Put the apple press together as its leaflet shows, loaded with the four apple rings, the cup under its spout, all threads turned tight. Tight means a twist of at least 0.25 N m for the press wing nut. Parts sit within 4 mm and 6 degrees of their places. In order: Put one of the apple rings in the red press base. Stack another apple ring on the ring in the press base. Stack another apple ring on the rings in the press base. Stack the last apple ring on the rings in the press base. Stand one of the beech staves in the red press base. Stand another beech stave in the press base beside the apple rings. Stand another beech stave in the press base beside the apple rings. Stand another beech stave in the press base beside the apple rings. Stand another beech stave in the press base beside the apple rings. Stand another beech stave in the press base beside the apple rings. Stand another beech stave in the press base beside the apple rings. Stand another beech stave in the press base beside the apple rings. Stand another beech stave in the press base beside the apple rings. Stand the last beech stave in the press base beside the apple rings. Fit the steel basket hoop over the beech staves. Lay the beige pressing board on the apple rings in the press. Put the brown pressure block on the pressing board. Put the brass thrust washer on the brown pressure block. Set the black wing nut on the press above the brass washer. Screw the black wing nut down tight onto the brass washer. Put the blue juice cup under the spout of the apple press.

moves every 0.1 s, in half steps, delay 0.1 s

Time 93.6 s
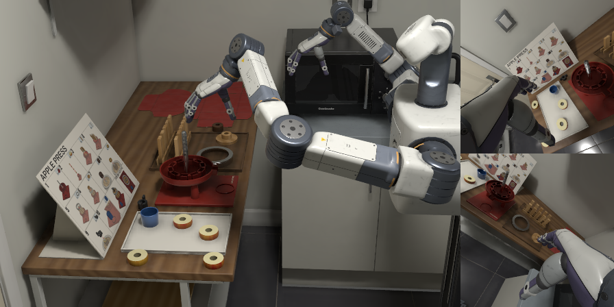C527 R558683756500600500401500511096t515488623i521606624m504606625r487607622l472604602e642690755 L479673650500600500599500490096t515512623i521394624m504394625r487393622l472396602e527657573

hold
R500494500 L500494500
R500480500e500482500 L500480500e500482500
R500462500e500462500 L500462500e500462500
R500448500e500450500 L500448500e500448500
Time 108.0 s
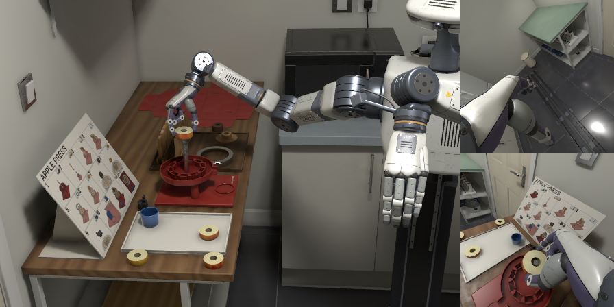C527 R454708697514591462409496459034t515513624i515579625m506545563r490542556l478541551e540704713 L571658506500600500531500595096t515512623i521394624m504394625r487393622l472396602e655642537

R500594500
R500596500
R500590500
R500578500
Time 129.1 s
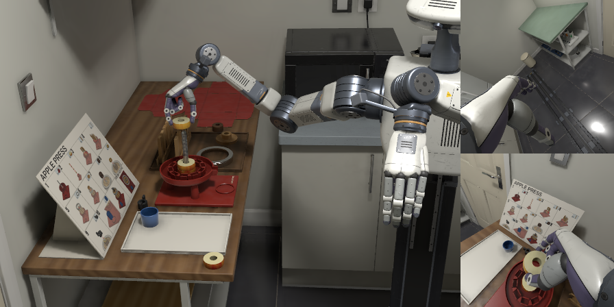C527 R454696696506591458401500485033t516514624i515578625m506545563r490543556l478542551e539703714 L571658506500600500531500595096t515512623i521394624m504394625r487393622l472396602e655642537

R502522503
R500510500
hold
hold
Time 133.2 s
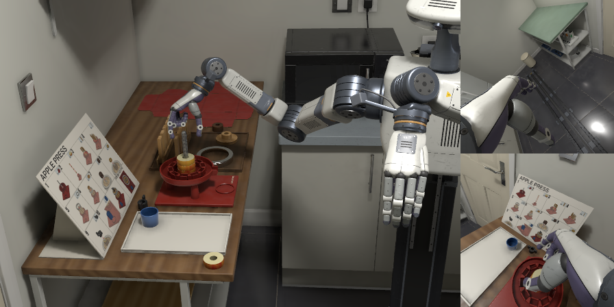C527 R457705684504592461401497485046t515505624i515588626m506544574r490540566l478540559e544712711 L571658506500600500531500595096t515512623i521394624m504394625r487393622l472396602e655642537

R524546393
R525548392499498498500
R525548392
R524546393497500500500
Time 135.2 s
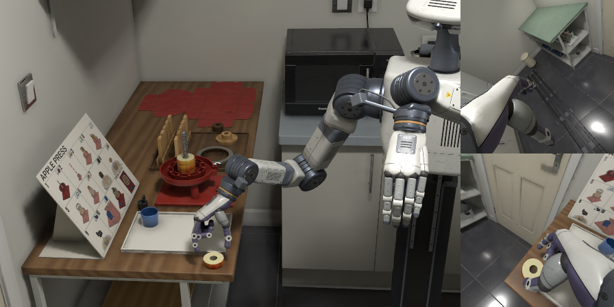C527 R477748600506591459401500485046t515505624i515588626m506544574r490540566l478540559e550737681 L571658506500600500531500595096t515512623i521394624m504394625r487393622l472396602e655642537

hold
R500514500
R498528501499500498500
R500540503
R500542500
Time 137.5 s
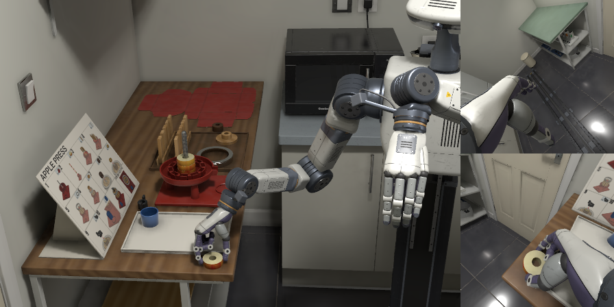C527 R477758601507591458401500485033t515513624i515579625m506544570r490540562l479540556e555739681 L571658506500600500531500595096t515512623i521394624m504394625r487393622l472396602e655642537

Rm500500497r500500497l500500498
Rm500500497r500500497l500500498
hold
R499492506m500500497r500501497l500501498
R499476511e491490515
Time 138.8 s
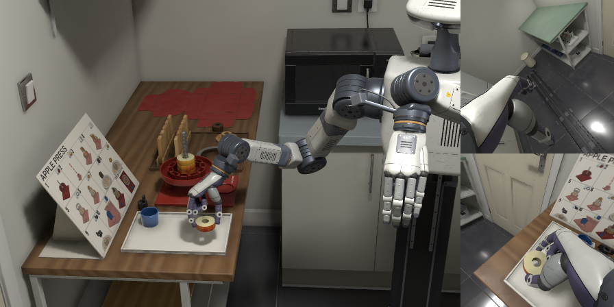C527 R471738626507591458401500485034t515513624i515578625m506545563r490543556l478542551e552728698 L571658506500600500531500595096t515512623i521394624m504394625r487393622l472396602e655642537

R478440596
R478440596
R476440597
R476438597
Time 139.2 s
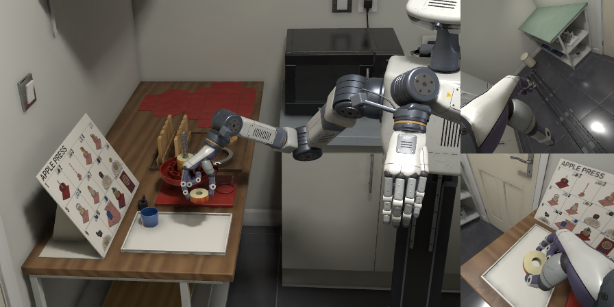C527 R466726645507591458401500485034t515513624i515578625m506545563r490543556l478542551e551721705 L571658506500600500531500595096t515512623i521394624m504394625r487393622l472396602e655642537

R478438596
R478440596
R478440596
R476440597
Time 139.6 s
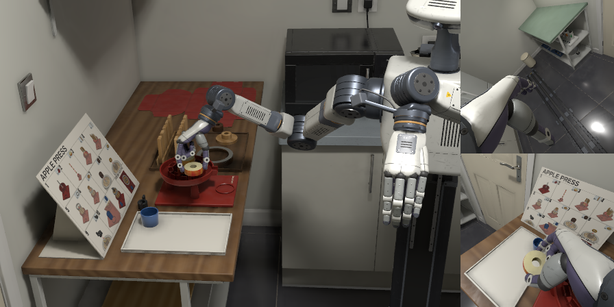C527 R462714664507591458401500485034t515513624i515578625m506545563r490543556l478542551e548714711 L571658506500600500531500595096t515512623i521394624m504394625r487393622l472396602e655642537

R476440594
R476440594
R480442591
R480446586e469464509
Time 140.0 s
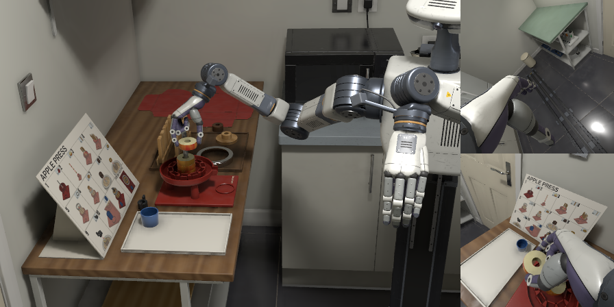C527 R457702682507590458401500484034t515513624i515578625m506545563r490543556l478542551e544705715 L571658506500600500531500595096t515512623i521394624m504394625r487393622l472396602e655642537

R482460572e468478497
R486482557e476486496
R490506536
R495522519
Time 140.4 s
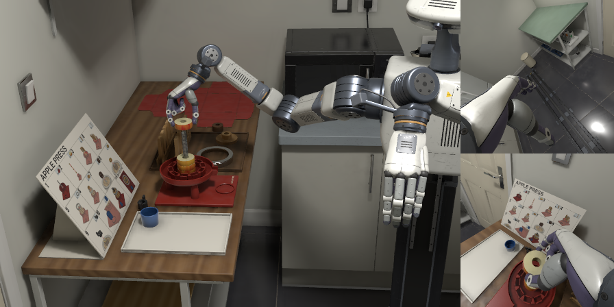C527 R454696696507590458401500484034t515513624i515578625m506545563r490543556l478542551e540702715 L571658506500600500531500595096t515512623i521394624m504394625r487393622l472396602e655642537

R500522507
R501514502
hold
hold
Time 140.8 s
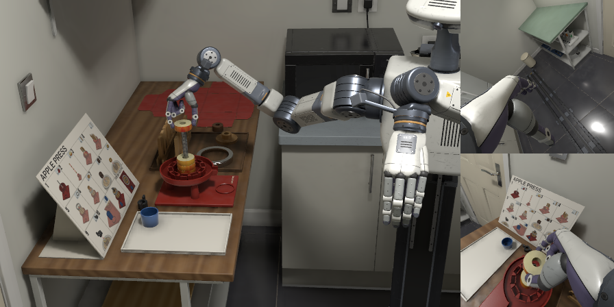C527 R454699697507591458401500485034t515513624i515578625m506545563r490543556l478542551e541703714 L571658506500600500531500595096t515512623i521394624m504394625r487393622l472396602e655642537

hold
R502504499501500502500
R503510498505500504500
R503516498
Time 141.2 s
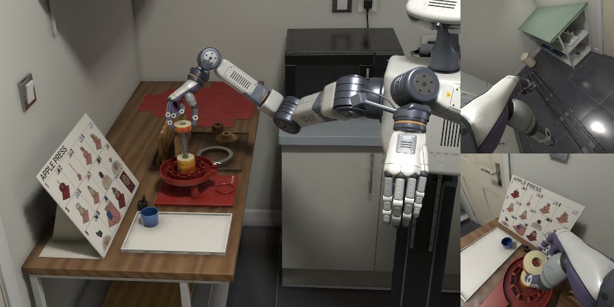C527 R454700697506591459401499485034t515513624i515578625m506545563r490543556l478542551e541704714 L571658506500600500531500595096t515512623i521394624m504394625r487393622l472396602e655642537

R502522499501500502500
R500532500
R499544498
R500562500
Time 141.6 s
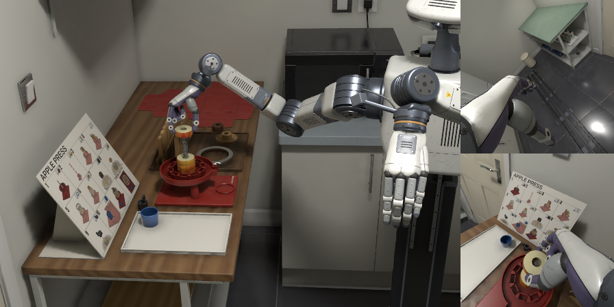C527 R454706697505591460401499484034t515513624i515578625m506545563r490543556l478542551e543707713 L571658506500600500531500595096t515512623i521394624m504394625r487393622l472396602e655642537

R500576500
R500574500
R500566500
R500546500
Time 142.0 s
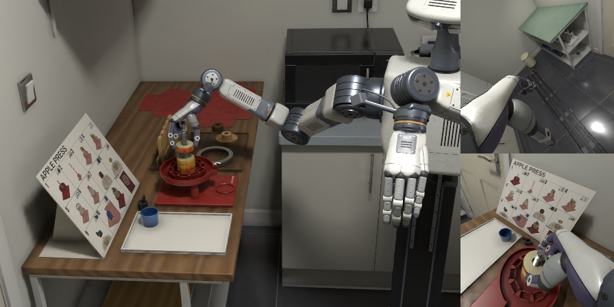C527 R454720697505591460401499484034t515513624i515578625m506545563r490543556l478542551e547713711 L571658506500600500531500595096t515512623i521394624m504394625r487393622l472396602e655642537

R500532500
R500514500
hold
hold
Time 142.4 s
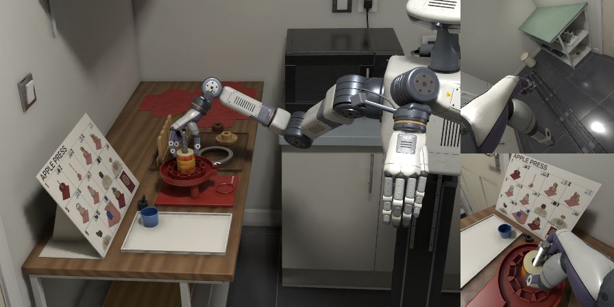C527 R454724697505591460401499485034t515513624i515578625m506545563r490543556l478542551e548715710 L571658506500600500531500595096t515512623i521394624m504394625r487393622l472396602e655642537

hold
R500500500t501508499i501493499
Rt501500500i500499500
Rt500498500i500502500
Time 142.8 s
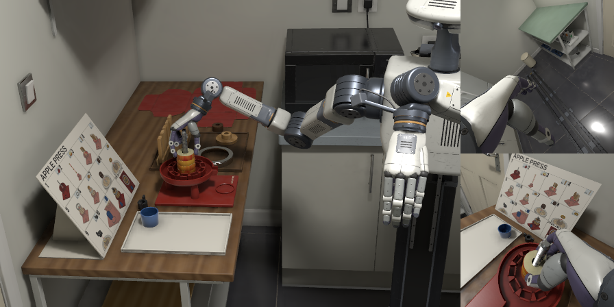C527 R454724697505591460401499485035t515513624i515579625m506545563r490543556l478542551e549715710 L571658506500600500531500595096t515512623i521394624m504394625r487393622l472396602e655642537

Rt500496500i500504500
Ri500504500
Rt500497500
Rt500499500m500499504r500498504l500498503
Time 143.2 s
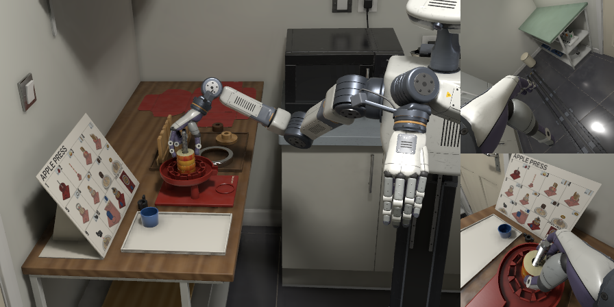C527 R454724697505591460401499485041t515509624i515583625m506545563r490543556l478542551e549715710 L571658506500600500531500595096t515512623i521394624m504394625r487393622l472396602e655642537

Rm500500506r500499503
Rt500501500m500500506r500498507l501498506
Rm500500506l500500504
R500494500m500499505r500500504l500500502
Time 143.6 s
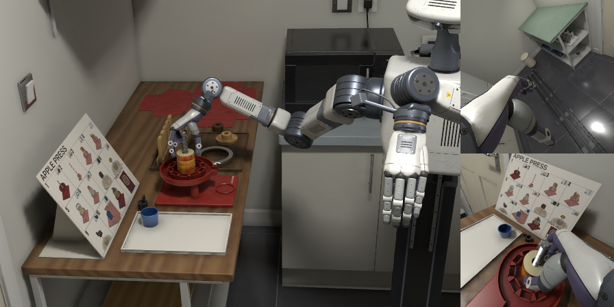C527 R454724697505591460401499485040t515509624i515584625m506544570r490541562l479540556e549715710 L571658506500600500531500595096t515512623i521394624m504394625r487393622l472396602e655642537

R500480500m500499504r500500502l500500502
R500460500r500500502
R500442500m500500501
R500426500m500500501r500500502l500500501
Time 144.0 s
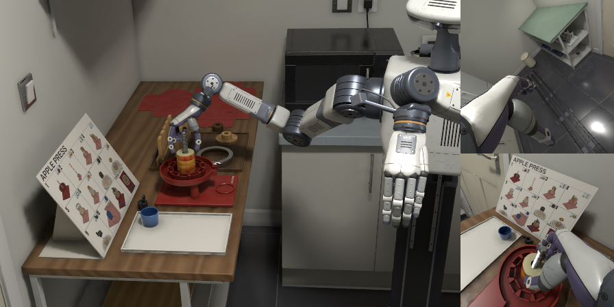C527 R454718697505591460401499485040t515509624i515584625m506543574r490541565l478540558e547712711 L571658506500600500531500595096t515512623i521394624m504394625r487393622l472396602e655642537

R500412500r500499501
R500412500
R500422500l501500501
R500440500
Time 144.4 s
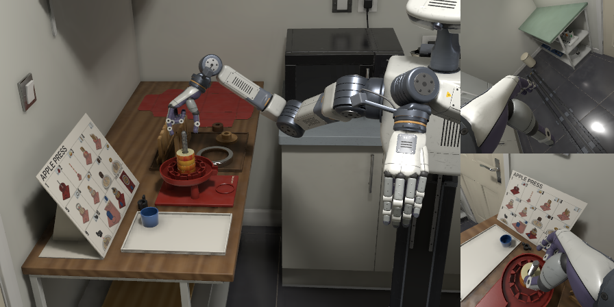C527 R454701697505591460401499485040t515509624i515584625m506543574r490540566l478540559e542705714 L571658506500600500531500595096t515512623i521394624m504394625r487393622l472396602e655642537

R500458500l501499501
R500476500
R500488500
hold
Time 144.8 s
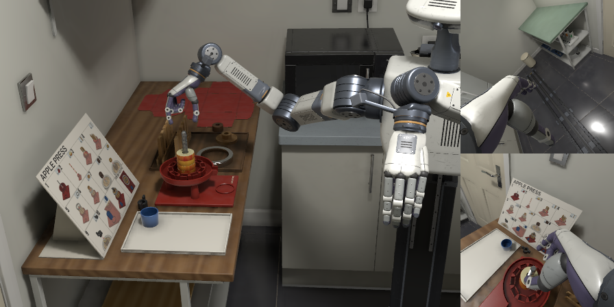C527 R454695697505591460401499485040t515509624i515584625m506543574r490540566l479539560e540701715 L571658506500600500531500595096t515512623i521394624m504394625r487393622l472396602e655642537

hold
hold
B498499495
B492498483
B484497465
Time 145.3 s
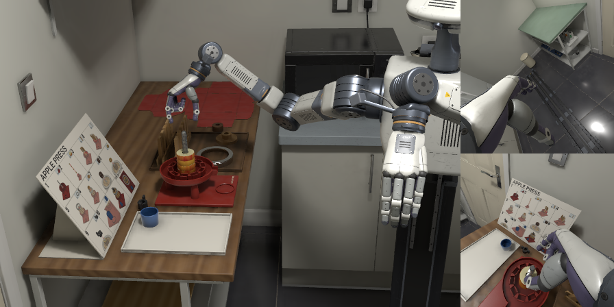C527 R455695700505592460401499486040t515509624i515584625m506543574r490540566l479539560e541701718 L568659508500600501532499595096t515512623i521394624m504394625r487393622l472396602e653642537

B476494448
B471492438
B469491434
B471490435
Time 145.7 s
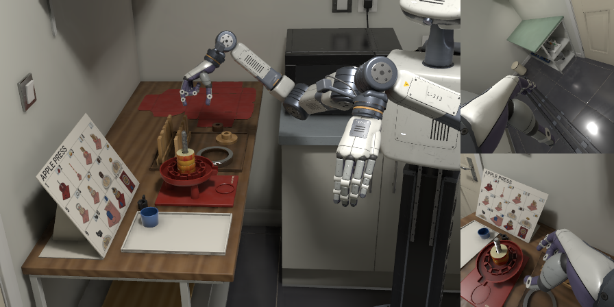C527 R468695743498591459400499503040t515509624i515584625m506543574r490540566l479539560e555701745 L546658534500600500548500588096t515512623i521394624m504394625r487393622l472396602e635642548

B476490445
B483492459
B491495477
hold
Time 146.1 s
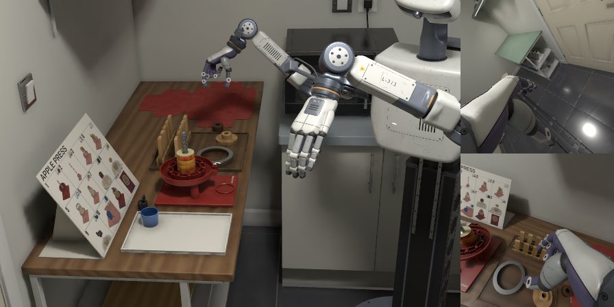C527 R480696773492591460401499516040t515509624i515584625m506543574r490540566l479539560e567702763 L532658555500600500558500581096t515512623i521394624m504394625r487393622l472396602e622642557

hold
hold
hold
hold
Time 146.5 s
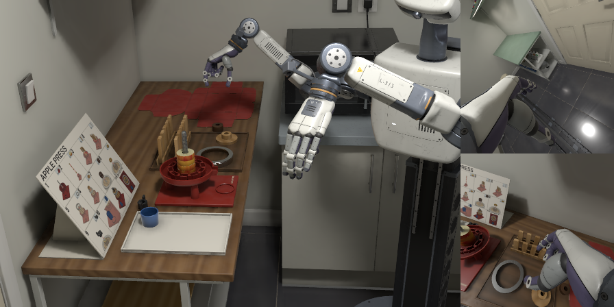C527 R480695771493591460401499516040t515509624i515584625m506543574r490540566l479539560e567701762 L532659553500600500558500581096t515512623i521394624m504394625r487393622l472396602e622642557

hold
hold
hold
hold
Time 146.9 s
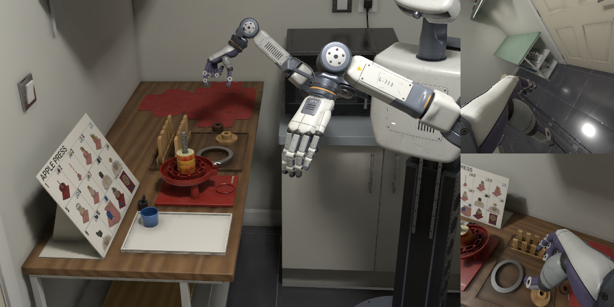C527 R480695771493591460401499516040t515509624i515584625m506543574r490540566l479539560e567701762 L532658554500600500558500581096t515512623i521394624m504394625r487393622l472396602e622642557

hold
hold
Rt500499500i501502500
Rt500495501i502507501m499501511
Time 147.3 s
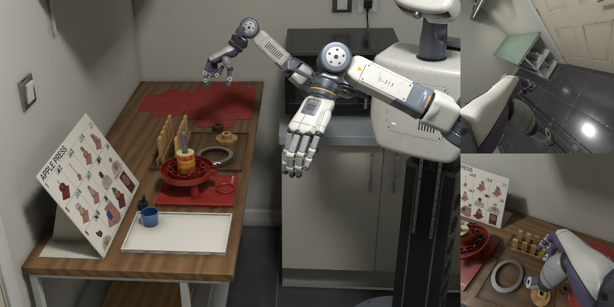C527 R480695771493591460401499516040t515509624i515584625m506543574r490540566l479539560e567701762 L532658554500600500558500581096t515512623i521394624m504394625r487393622l472396602e622642557

Rt500487501i505514501m498514535
Rt500482499i506518499m499537547
Rt500484498i506512499m501558538
Ri504508498m502545517
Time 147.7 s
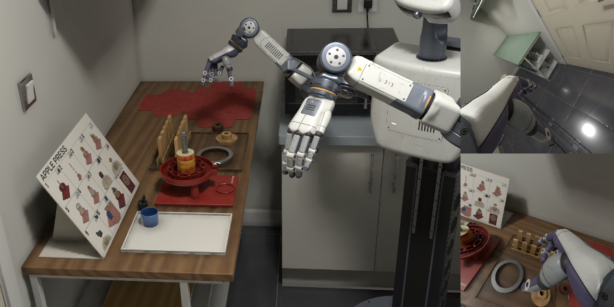C527 R480695771493591460401499516083t515492624i521603625m505576623r490540566l479539560e567701762 L532658554500600500558500581096t515512623i521394624m504394625r487393622l472396602e622642557

Rm502527502
Ri501502499m500512499
Rm500507500
R496502498t500511501i501488501m500487500
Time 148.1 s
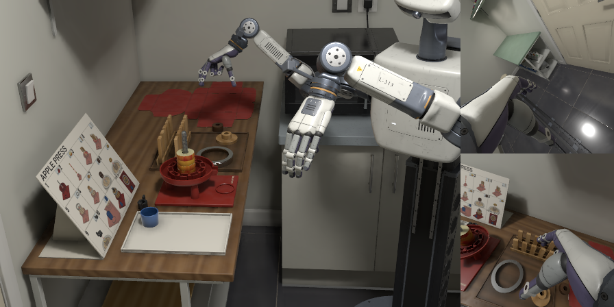C527 R480695771493591460401499516096t515488623i523603625m506605625r490540566l479539560e567701762 L532658554500600500558500581096t515512623i521394624m504394625r487393622l472396602e622642557

R491504495i501489500m500488500
R475514484503498500500t500515501m500489500
R456530473506498498500t500512500i500491499m500488500
R439548461509496498500t500513500i500488500m500488500
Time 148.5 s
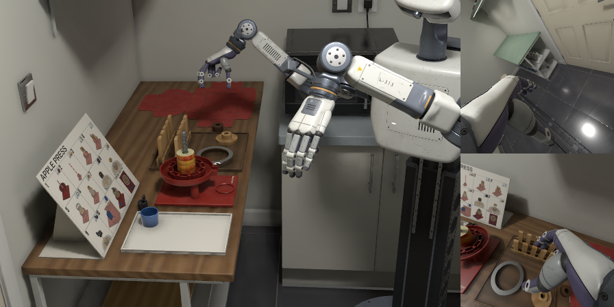C527 R476698769493592462401499515073t515503625i524591625m506591625r490540566l479539560e565702762 L532658554500600500558500581096t515512623i521394624m504394625r487393622l472396602e622642557

R427558455509496498500t500513500i500488500m500488500
R422562451509496498500t500512500i500488500m500488500
R422562451509498498500t500510500i500488500m500488500
R422562451510498500500t500509500i500488500m500488500
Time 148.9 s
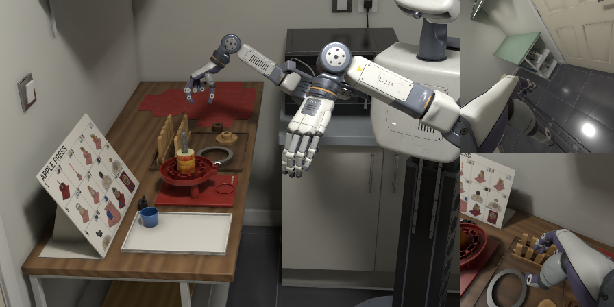C527 R461710760496594467401500512042t515518624i524575625m506574625r490540566l479539560e558704759 L532658554500600500558500581096t515512623i521394624m504394625r487393622l472396602e622642557

R422562451510496500500t500509500i500495500m500495500
R426558453507496500500t500503500i500495500m500495500
R433552459507498500500t500504500
R447544468506498501500t500501500i500498500m500498500
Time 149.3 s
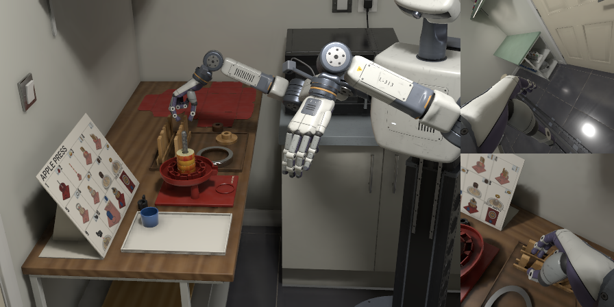C527 R447721751498596472400500510027t515525625i524567625m506567625r490540566l479539560e549704755 L532658554500600500558500581096t515512623i521394624m504394625r487393622l472396602e622642557

R466532478t500507499i499497499m500497499r500501499l500500499
R483520488503500500500t500503499m500499499r500501500l500501500
Rt500501500i500499500m500501500l500501500
R499502498i500501501m500501501r500500501l500500501
